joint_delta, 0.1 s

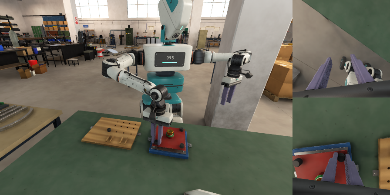R joints 90 27 -101 77 92 -79 84, 539 -149 46, 1 0 -100, -55 -83 -1, 20. L joints 96 79 -90 128 -86 94 -106, 340 330 137, 0 0 -100, 42 -91 0, 54. Torso joints 372. Base. Camera 1061 -263 539, -90 10 -43, 11 99 1

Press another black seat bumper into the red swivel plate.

R499498499498501497495491 L500499500499500500500500 B500500500
